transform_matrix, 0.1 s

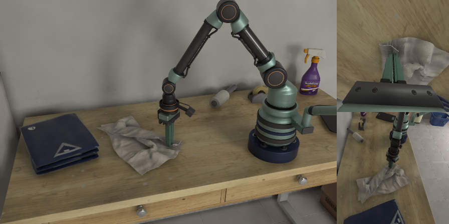R 361 -102 16, -1 0 -100, 72 69 0, 2. Camera 587 870 718, -19 -85 -50, -97 23 -1
matrix: -0.694 0.720 -0.007 0.361 0.720 0.694 0.002 -0.102 0.007 -0.004 -1.000 0.016; gripper: 0.002

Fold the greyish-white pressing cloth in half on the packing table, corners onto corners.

matrix: -0.640 0.768 0.003 0.370 0.768 0.640 0.000 -0.091 -0.003 0.002 -1.000 0.046; gripper: 0.004
